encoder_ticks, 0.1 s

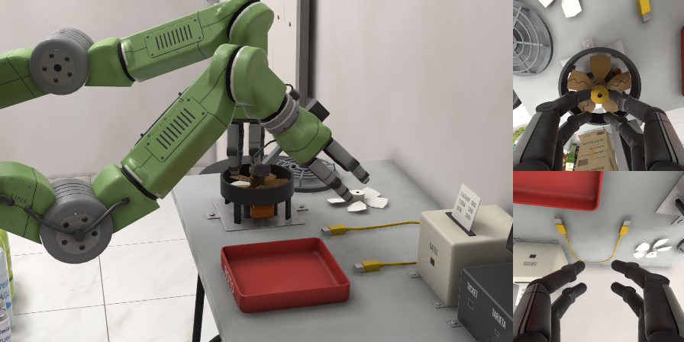R joints -4 14 32 88 36 -110 -55, 685 -151 122, 69 6 -73, -8 100 0, 36, tips 18 -26 147, 18 26 146, -18 26 146, -18 -26 147. L joints -18 20 76 14 125 141 -149, 579 36 88, 1 0 -100, -37 -93 0, 24, tips 18 22 146, 18 -18 147, -18 -18 146, -18 16 146. Torso joints 649. Base. Camera 211 -1291 609, 26 90 -36, 96 -28 0
1999,2207,2409,3051,2455,799,1424,36,18,-26,147,18,26,146,-18,26,146,-18,-26,147,1843,2276,2912,2208,3469,3655,356,24,18,22,146,18,-18,147,-18,-18,146,-18,16,146,649,0,0,2048

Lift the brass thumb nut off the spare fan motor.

1999,2207,2409,3051,2455,799,1424,37,18,-26,147,18,27,147,-18,27,147,-18,-26,147,1843,2276,2912,2208,3469,3655,356,25,18,22,146,18,-19,147,-18,-14,146,-18,11,146,649,0,0,2048
